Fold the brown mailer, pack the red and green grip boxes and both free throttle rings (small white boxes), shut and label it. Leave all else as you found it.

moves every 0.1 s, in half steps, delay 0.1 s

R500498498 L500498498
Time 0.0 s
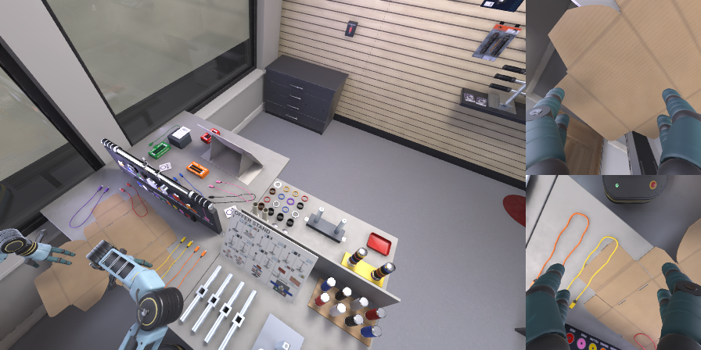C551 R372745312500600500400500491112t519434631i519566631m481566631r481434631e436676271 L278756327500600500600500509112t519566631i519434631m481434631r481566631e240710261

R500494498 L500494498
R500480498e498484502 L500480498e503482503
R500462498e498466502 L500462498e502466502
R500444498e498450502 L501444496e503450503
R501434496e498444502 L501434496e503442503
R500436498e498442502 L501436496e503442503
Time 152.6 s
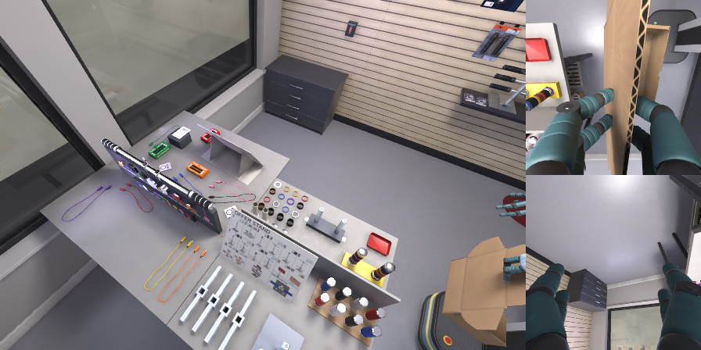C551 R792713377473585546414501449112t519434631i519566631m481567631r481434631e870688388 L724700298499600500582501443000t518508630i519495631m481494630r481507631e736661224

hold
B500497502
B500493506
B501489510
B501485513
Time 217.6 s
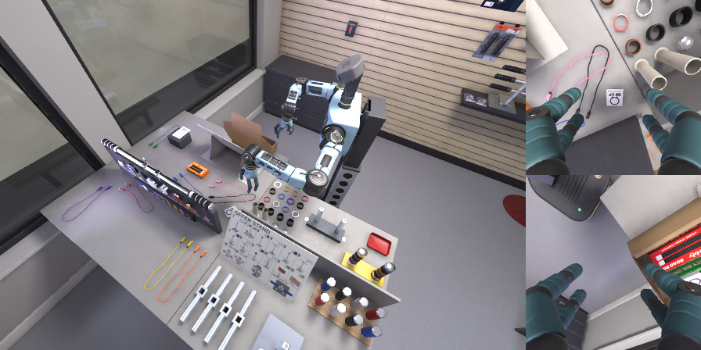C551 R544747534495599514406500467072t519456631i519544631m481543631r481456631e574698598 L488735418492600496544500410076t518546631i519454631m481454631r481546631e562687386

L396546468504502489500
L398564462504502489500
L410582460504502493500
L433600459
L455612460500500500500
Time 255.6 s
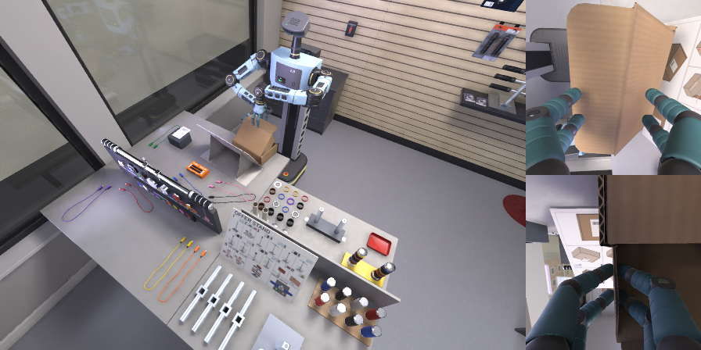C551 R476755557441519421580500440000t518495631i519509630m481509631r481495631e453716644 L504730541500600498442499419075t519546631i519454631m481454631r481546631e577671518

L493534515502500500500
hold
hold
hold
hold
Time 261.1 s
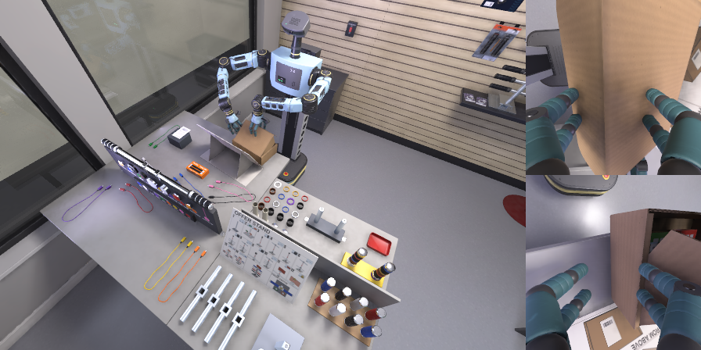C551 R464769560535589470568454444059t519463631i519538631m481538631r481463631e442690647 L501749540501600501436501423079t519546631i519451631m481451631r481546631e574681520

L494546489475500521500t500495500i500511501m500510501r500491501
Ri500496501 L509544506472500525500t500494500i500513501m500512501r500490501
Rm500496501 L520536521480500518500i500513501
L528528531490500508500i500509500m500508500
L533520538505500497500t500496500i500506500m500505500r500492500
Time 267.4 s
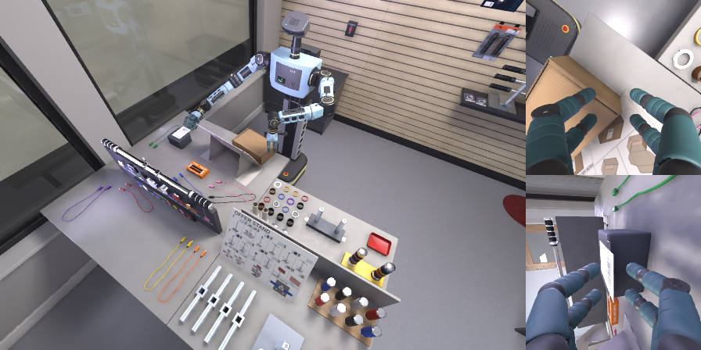C551 R371769571449526418514597522030t519477631i519523631m481523631r481477631e458723657 L523747499500600500501500400036t519525631i519473632m481473632r481528632e597679512

Lt500494499i500507499m500506499r500494499
Lt500498499i500503499
R500496500 Lt500494499i500506498m500506498r500494498
Lt500500501i500501500m500501500r500499500
Lt500497499i500507498m500507498r500493498
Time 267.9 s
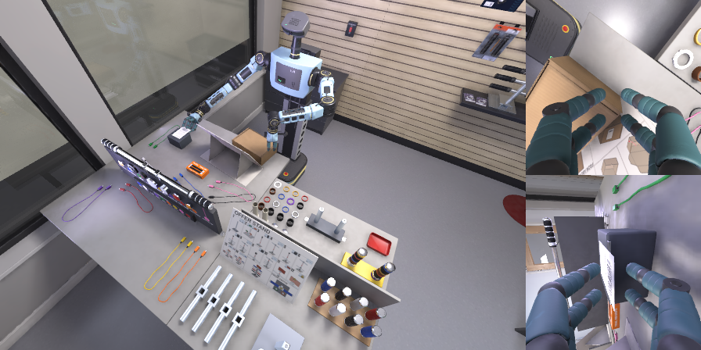C551 R370769568448526418514597521030t519477631i519523631m481523631r481477631e458723651 L523747499500600500501500400016t519516631i519484631m481483631r481517631e597679512

Lt500501500i500499500m500499500r500501500
Li500499501m500500501r500500501
hold
R506496501 Lm500499501
hold
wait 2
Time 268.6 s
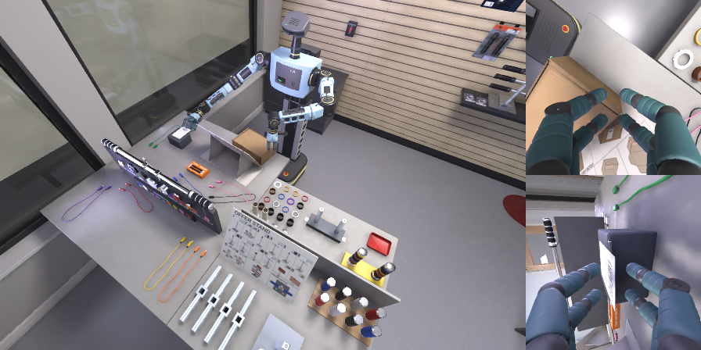C551 R370769568448526418514597522030t519477631i519523631m481523631r481477631e458723651 L523747499500600500501500400014t519515631i519485631m481485631r481515631e597679512

hold
Rt500505500i500494500m500495500r500504501
hold
Rt500505500i500494500m500494500r500505500
Rt500505500i500494500m500494500r500506500
Rt500505500i500494500m500494500r500506500
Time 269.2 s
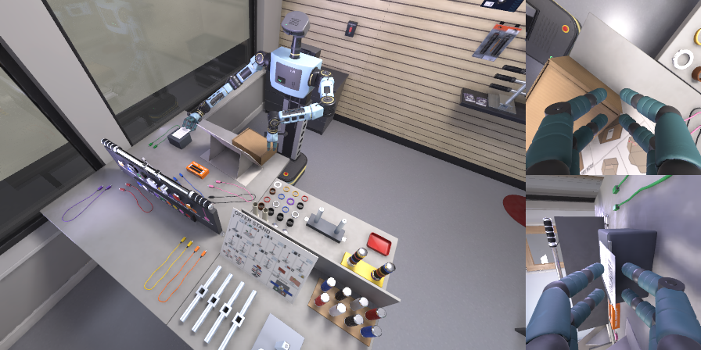C551 R370769568448526418514597521019t519482631i519517631m481518631r481481631e458723652 L523747499500600500501500400014t519515631i519485631m481485631r481515631e597679512

Rt500505500i500494500m500494500r500506500
Rt500505500i500494500m500494500r500506500
Rt500505500i500494500m500494500r500506500
Rt500505500i500494500m500494500r500506500
Rt500505500i500494500m500494500r500506500
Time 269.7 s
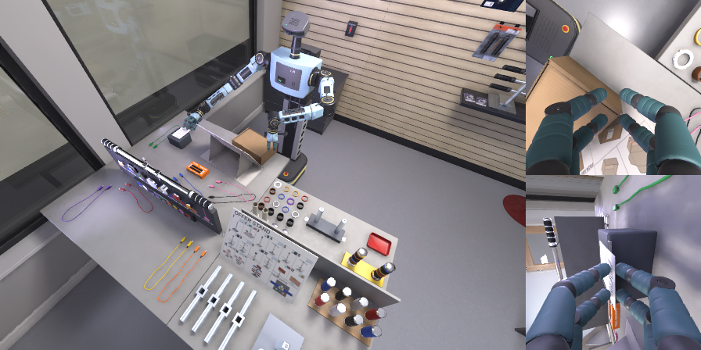C551 R370769568448526418514597521003t519490631i519509631m481509631r481490631e458723652 L523747499500600500501500400014t519515631i519485631m481485631r481515631e597679512

Ri500498500m500497500
Rt500504498i500494497m500494497r500506497
Rt500507496i500488494m500489494r500511494
Rt500509495i500484491m500486492r500514492
Ri500486493
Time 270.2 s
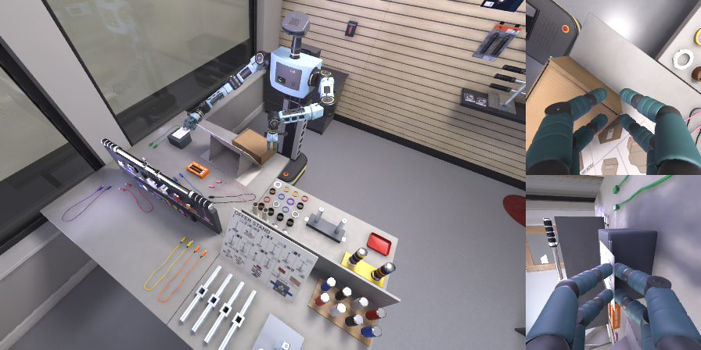C551 R370769568448526418514597521000t519493631i519506631m481506631r481493631e458723652 L523747499500600500501500400014t519515631i519485631m481485631r481515631e597679512

hold
hold
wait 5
R503490505
R504480509500498500500
R507470514
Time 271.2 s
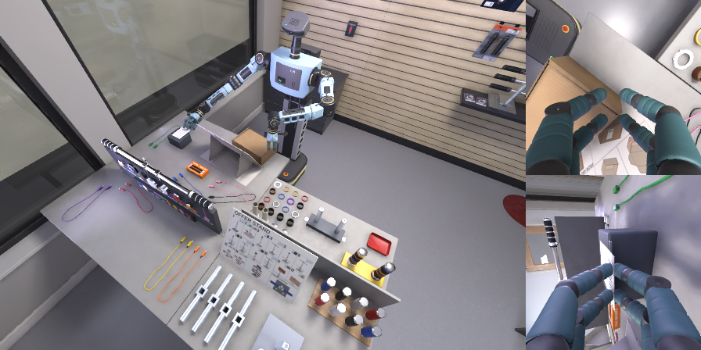C551 R370769568448525418514597521000t519493630i519505631m481505631r481493631e458723652 L523747499500600500501500400014t519515631i519485631m481485631r481515631e597679512

R512462519
R516450522
R517440524
R519432525
R523430527
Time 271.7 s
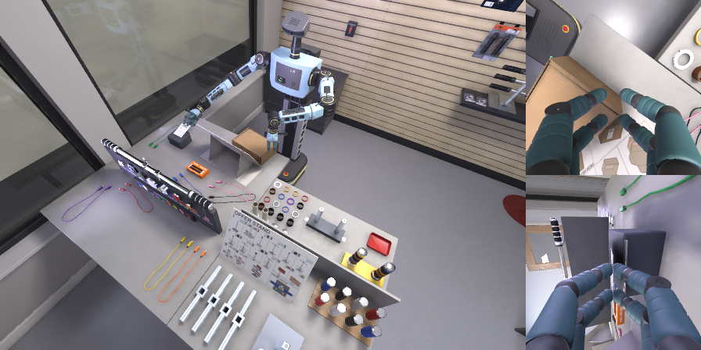C551 R371761572448526418514597522000t519493630i519505631m481505630r481493631e456720662 L523747499500600500501500400014t519515631i519485631m481485631r481515631e597679512

R531432529
R543440530500500500500
R564454528500502500500
R586472529500506500500
R610484530500508502500
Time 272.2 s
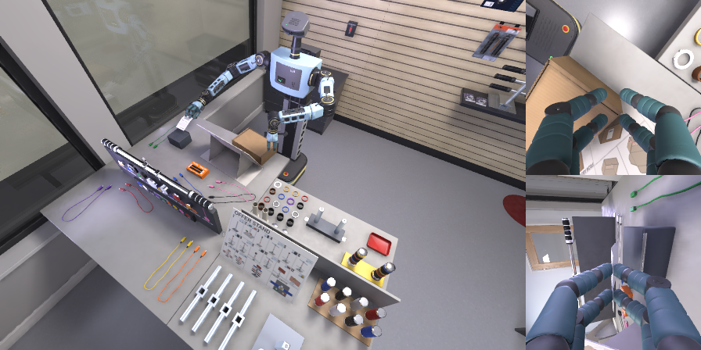C551 R378749577448526419514597522000t519493630i519505631m481505630r481493631e455711677 L523747499500600500501500400014t519515631i519485631m481485631r481515631e597679512

R630492534500510502500
R642492532500512502500
R650494528500512502500
R652492514500512502500
R652494498498510502500e569540529
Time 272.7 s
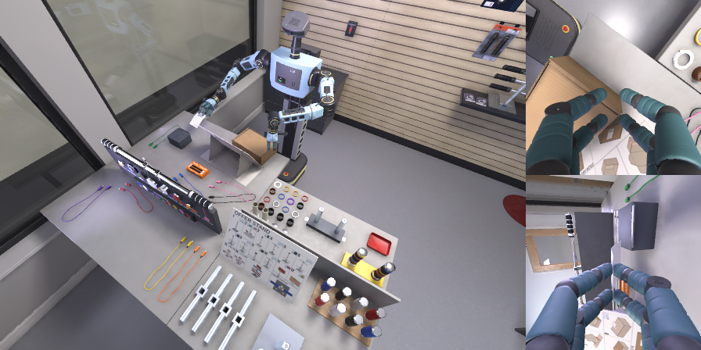C551 R403747583442526423515596521000t519493630i519505631m481505630r481493631e466712692 L523747499500600500501500400014t519515631i519485631m481485631r481515631e597679512

R650494477e562550507
R646496459498504500500e554560487
R641498442
R637498431
R635498424500500500500i500487493m500489494
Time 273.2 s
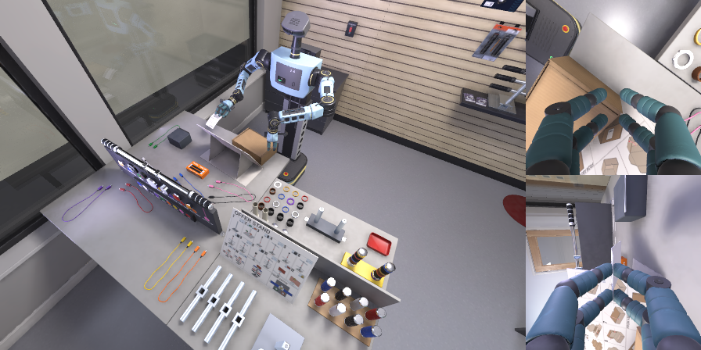C551 R432747578438526426516597520000t519493630i519505631m481505630r481493631e478721694 L523747499500600500501500400014t519515631i519485631m481485631r481515631e597679512

R635498422
R634498420
R636498419e574574413
R634498418e580566411
R634498418
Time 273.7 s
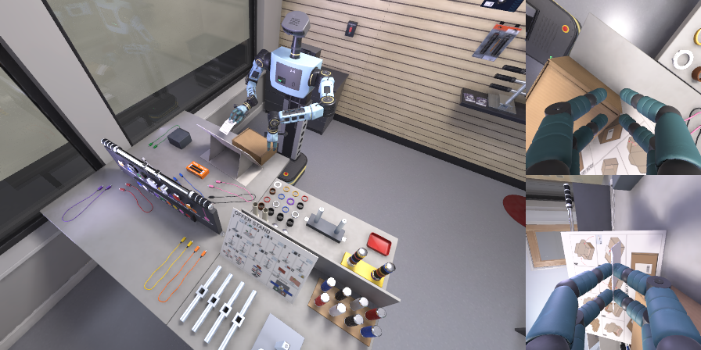C551 R459747563437526426516597520000t519493630i519505631m481505630r481494630e489737680 L523747499500600500501500400014t519515631i519485631m481485631r481515631e597679512

R634498420
R634498420
R628498425
R615496432
R588498449
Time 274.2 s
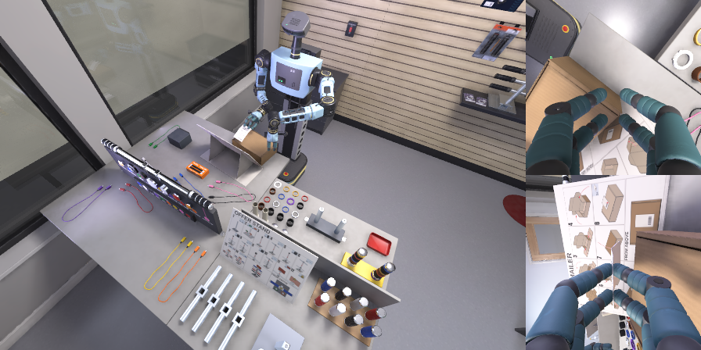C551 R485747546438526426516597520000t519493630i519505631m481505630r481494630e506746661 L523747499500600500501500400014t519515631i519485631m481485631r481515631e597679512

R553498470
hold
hold
hold
hold
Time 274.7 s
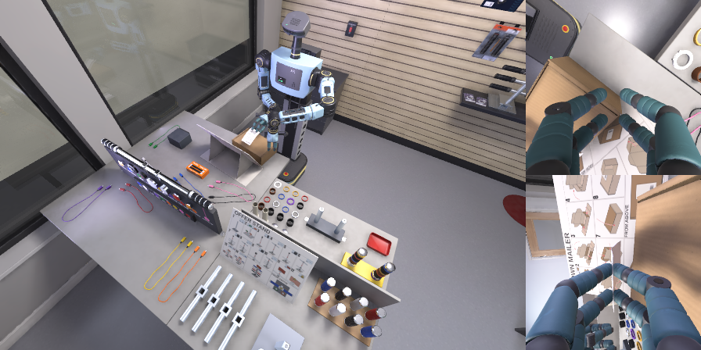C551 R497747540438526426516597520000t519493630i519505631m481505630r481494630e513747654 L523747499500600500501500400014t519515631i519485631m481485631r481515631e597679512

hold
hold
R499500504
R497502503
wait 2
L500498502
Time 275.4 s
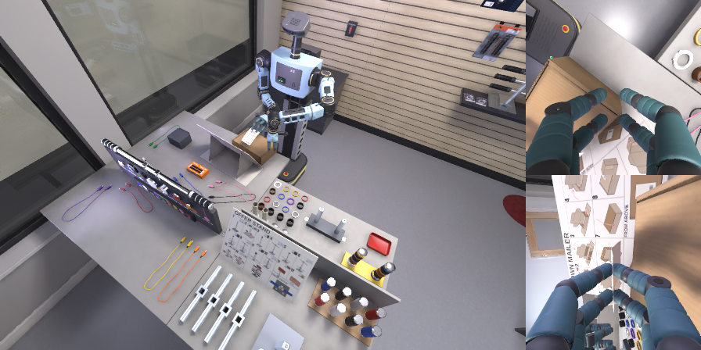C551 R496747540438526426516597520000t519493630i519505631m481505630r481494630e512747654 L523747499500600500501500400014t519515631i519485631m481485631r481515631e597679512

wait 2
R504516511506500493500 L475502521500510500500
R506532518513502486500 L449508540500520500500
R510544522523502480500 L420514561498532502500
R508546522532502474500 L405516574498538502500e410508522
R506542518540500468500 L395516580498542502500
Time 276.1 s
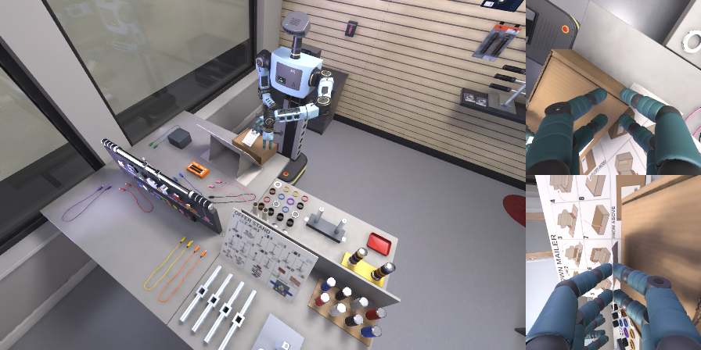C551 R497753542440536429523593527000t519493630i519505631m481505630r481494630e514747655 L515749505500600500489500401014t519515631i519485631m481485631r481515631e591680513

R507536514542500464500 L392518583498544502500
R509524508533500472500 L392518583498544502500
L395518582498544502500
R503504503 L404514576497540503500
L419516565497534503500
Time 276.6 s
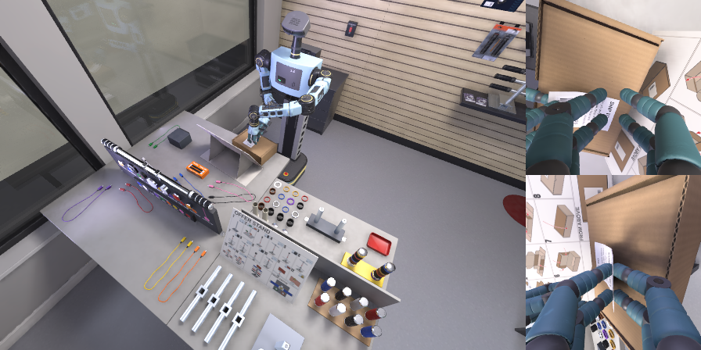C551 R499759544448561439539580546000t519493630i519505631m481505630r481494630e518746651 L493752520500600499460499408014t519515631i519485631m481485631r481515631e571683521

L447526546497522503500e449514540
L476538528500512502500
L495546513
L503546507
L503544503
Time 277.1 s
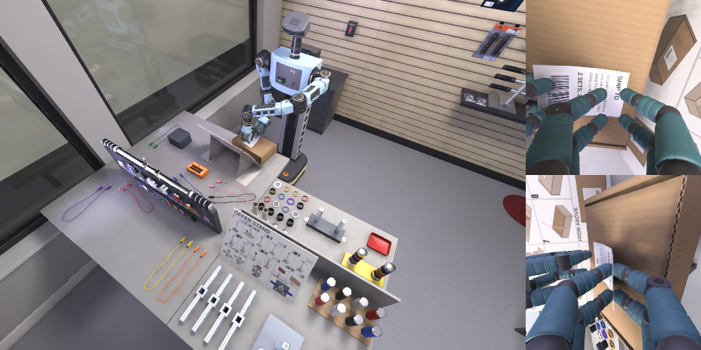C551 R499759544449561440540579547000t519493630i519505631m481505630r481494630e519747650 L485759528499600499449498414014t519515631i519485631m481485631r481515631e560687529

L503540503
L502526502
L502516502
hold
hold
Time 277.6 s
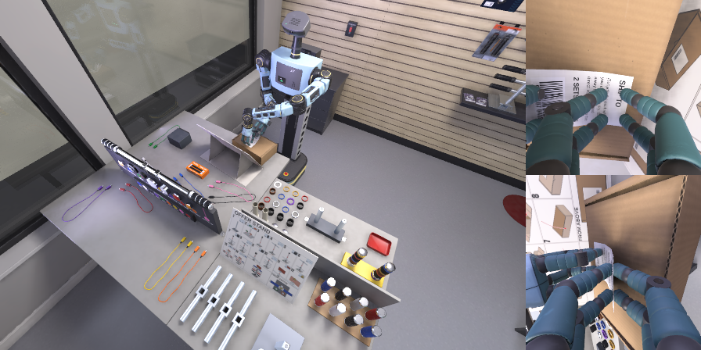C551 R499759544449561440539579547000t519493630i519505631m481505630r481494630e519746650 L485763528498600498449498414014t519516631i519485631m481485631r481515631e560690530

Lt500499501
Re486502499 Lt500500501i500501500m500501500r500498499
Re464502494 Lt500497499i500506498m500506498r500493498
Rt500506497i500491495m500493497r500508496e453504492 Lt500493498i500511496m500511496r500488496
R500496500t500501499i500498499m500498499r500502499 Lt500494498
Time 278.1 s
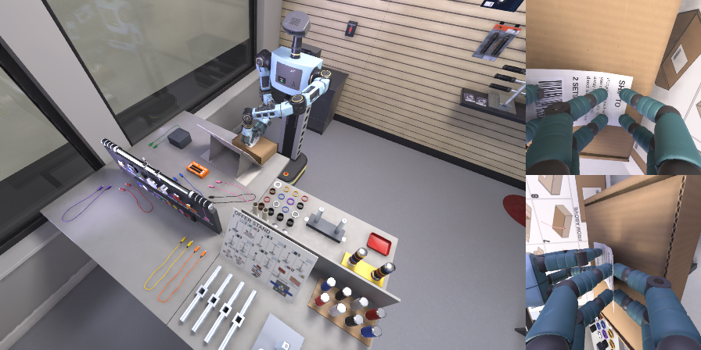C551 R499759544449561440539579547000t519493630i519505631m481505630r481494630e517747650 L485764528498600498449497414011t519514630i519487630m481487630r481514631e559690530

R498494500t500498500i500502500m500502500r500498500 Lt500496499i500506498m500506498r500492497
Rt500496500i500504500m500504500r500496500 Lt500500501i500499501m500499501r500496499
R498492500500500498500t500493500i500509500m500507500r500494500 Lt500502501i500496502m500496502r500499500
R498494500503500497500t500493500i500511500m500509500r500492500 Lt500503501i500495502m500495502r500500501
R498496500508500493500i500511500r500494500 Li500495502m500495502r500500501
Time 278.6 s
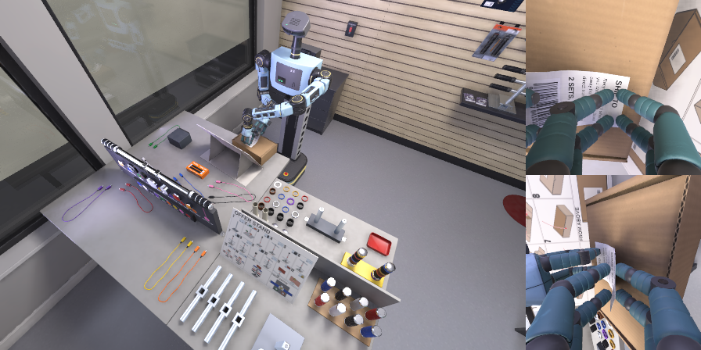C551 R498758544449562440540579547006t519488630i519510630m481511630r481489631e512747649 L484764527498600497449496414003t519511629i519492629m481492629r481511630e560690530

R498498500515500489500i500509500 Lt500503501r500500501
R500500500520500484500 Li500495501m500496501r500501500
R500500500523498480500i500503500 Li500495502r500501501
R502498502523500480500t500499501m500500501
R502498502522500482500i500500501 Lt500500501i500499501m500500501r500497500
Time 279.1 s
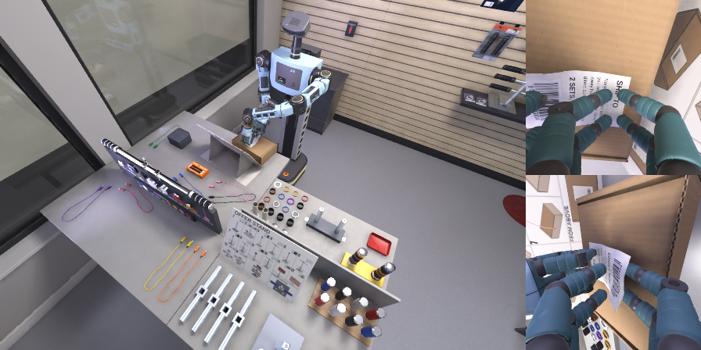C551 R498758544456572447547569555019t519484630i519520631m481517630r481484631e514747644 L485764527498600498449497414005t519512629i519491629m481491629r481512630e560690530

R501500504520500484500 Lt500498500i500503499m500503499r500494498
R501498504517500485500i500499501 Lm500504499
R503500505515500487500i500499500 Lt500499500i500501499m500502499r500495498
R505498505512500490500i500498500 Lt500501501i500498501m500499501r500498500
R505498505508500493500e491498486 Lt500502501i500496501m500496501r500499500
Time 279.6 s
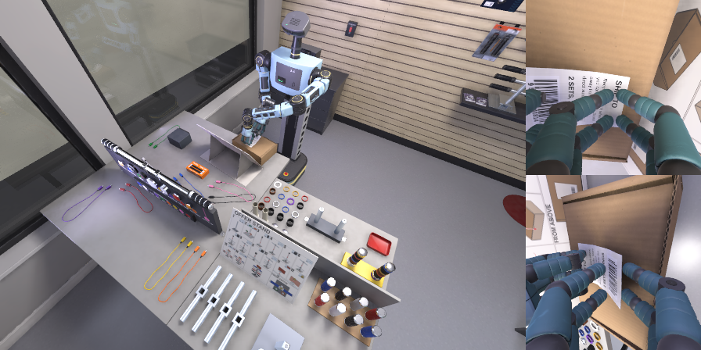C551 R499759544464583457553556563019t519483631i519519632m481517631r481484631e516746638 L484764527498600497449497414002t519511629i519493628m481493628r481511629e560690530

R505498507e481500494 Lt500503502i500496502r500500501
R506500509502500498500i500499500e478500499 Lm500496502
R508500510 Lt500501501i500498501m500498501r500499500
R508500510 Lr500498500
Lt500502501i500498501m500498501r500499500
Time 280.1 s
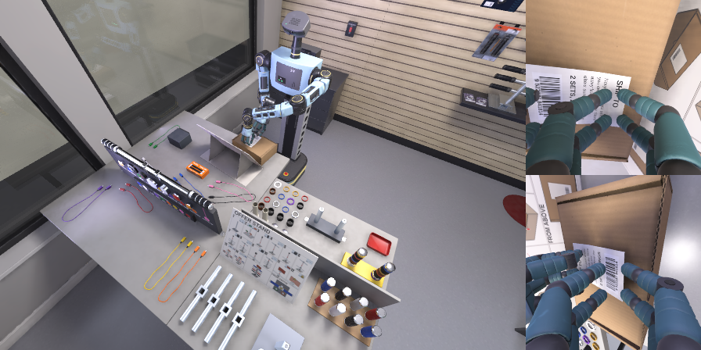C551 R500759546466585459554553565017t519483631i519517632m481517631r481484631e513745637 L485764528498600497449497414005t519512629i519491629m481491629r481512630e560690530

Li500497501
Lm500497501r500500501
R500500502 Li500496501
hold
L500500500500500500500t500503501m500497501
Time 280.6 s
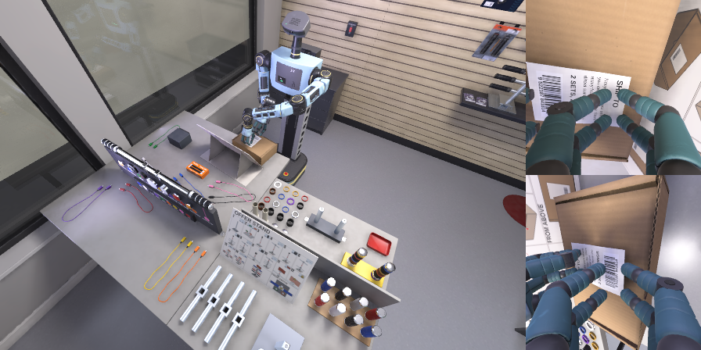C551 R501759546466585459554553565017t519483631i519517632m481517631r481484631e513746637 L485764528498600498449497414006t519512629i519490629m481490629r481512630e560690530

hold
hold
Lr500501500
hold
L502498502
hold
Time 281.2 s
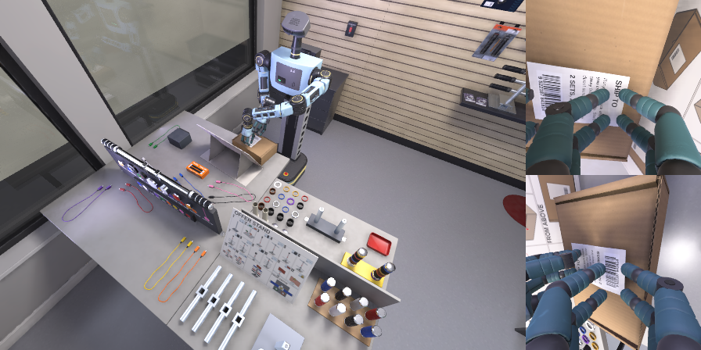C551 R500759546466585459554553565017t519483631i519517632m481517631r481484631e513746637 L484764527498600498449497414010t519514630i519488630m481489630r481512630e560690530

Lt500501501i500499501r500501500
hold
Rt500498500i500502500m500502500r500498501
R501494513t500486500i500513500m500514500r500486501 Lt500501500i500499500m500498500r500502500
R500488529t500475500i500525500m500525500r500474501 Lt500504501i500495501m500494501r500505501
R484474548t500472500i500529500m500529500r500470500 L502494502t500507501i500492501m500491501r500508501
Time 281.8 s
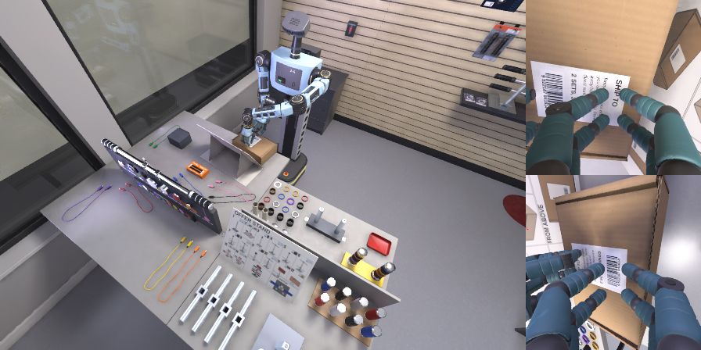C551 R500759547466585459554553565024t519480632i519519632m481520632r481481631e513746638 L484763527498600498449497414011t519514631i519487630m481487630r481513630e560689530

R460462563t500480499i500522499 L505486505500500498500t500507501i500492501r500508501
R429454567502500498500m500512499 L503484503502482500500t500505500i500494500
R401456563505500495500e464502517 L500486500502456500500r500503500
R379464550510502492500e460498498 L498492498502434500500
R365472537512502490500e445494480 L497496495502422500500m500499500
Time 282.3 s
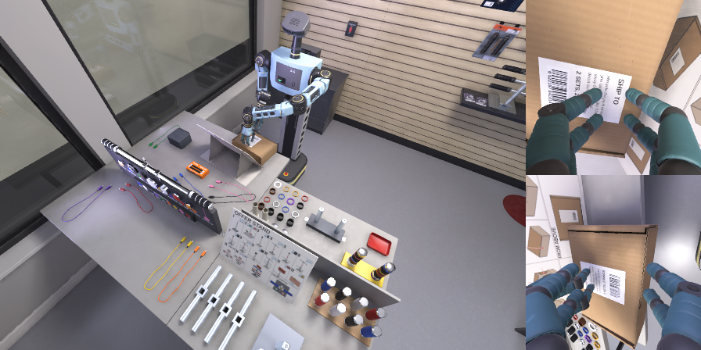C551 R491752558467585460555552565080t519452631i519548631m481548631r481452631e509747644 L485761528498600498456498410027t519522631i519479631m481479631r481522631e560689530

R359478527514502491500e409486477 L497498495502418502500
R356480523514500491500e377476484 L497498495502418502500
R365480520512500490500e366466494 L497502497500436502500
R379480519510500490500e375460502 L498510500500460500500
R415484517508502493500e409466505 L500520500
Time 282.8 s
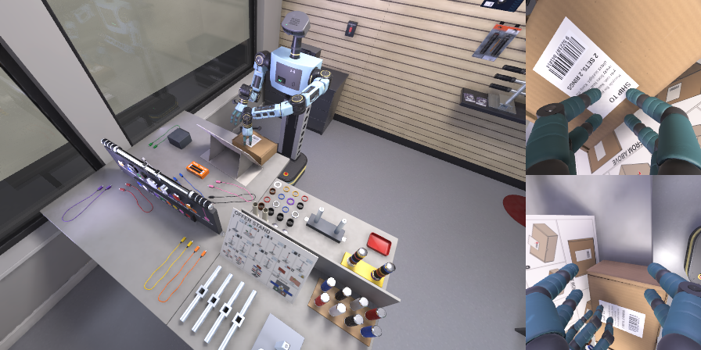C551 R464748563473591468558542570081t519451631i519548631m481548631r481452631e491744641 L484761526498600498508498400028t519522631i519478631m481478631r481522631e559689530

R451490510 L504524501
L504522501
hold
R500498498500500500500 L504506499
R502500498 L506492499
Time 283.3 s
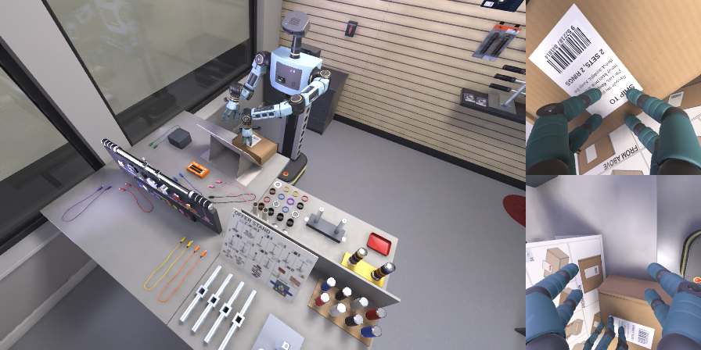C551 R452746566476593471560538570081t519451631i519548631m481548631r481452631e479739642 L483763527498600498516498401028t519523631i519478631m481478631r481522631e558690532

R502500498 L516484512i500500501
L528482531t500499501
L531488535t500499500
L525502526
L514516511
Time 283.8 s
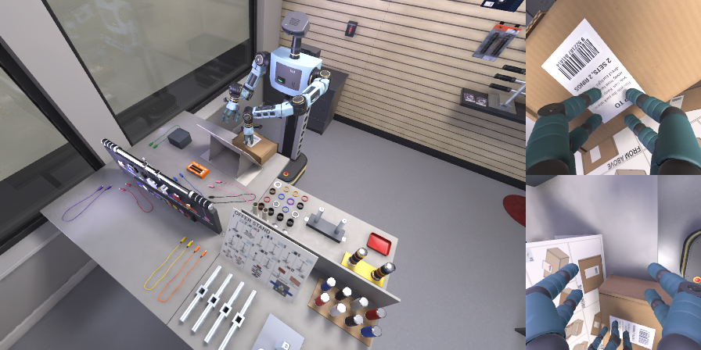C551 R452746565476593471560537571081t519451631i519548631m481548631r481452631e479739642 L486762530498600498516498401028t519522631i519478631m481478631r481522631e562689528

L505524503
L502522502t500501500
hold
L502504500
L502492500i500499500r500499500e496490499
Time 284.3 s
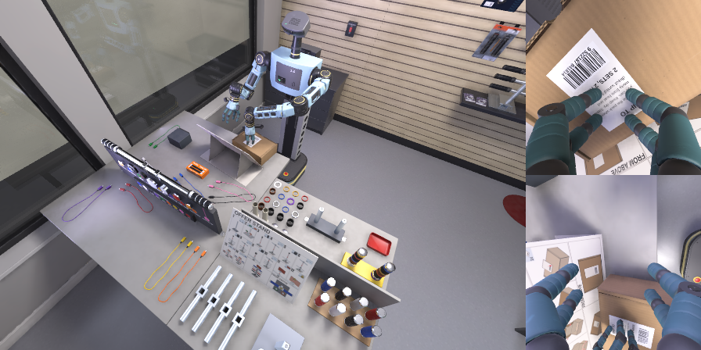C551 R453746566476593471560538571081t519451631i519548631m481548631r481452631e479739642 L487764531498600498516498401027t519522631i519479631m481478631r481523631e562690528

L512484513
L527480528
L530488533
L524502523
L512516513
